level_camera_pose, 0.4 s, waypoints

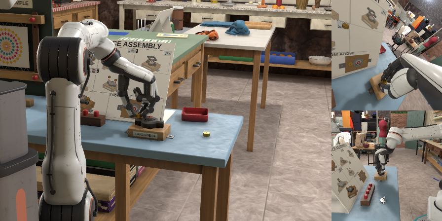R -78 457 1520, 6 100 0, 95 -6 32, 14, tips 21 48 177, 34 82 178, 9 84 178, -14 57 94, -30 56 84. Base. Camera 1334, 1 29 96, 100 -3 0
R481614630506600500595494532014t500500500i500500500m500500500r500500500l500500500 B500500500

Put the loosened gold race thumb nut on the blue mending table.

R480614630504600504559495581000t501517495i499494498m499493498r500500494l501501494
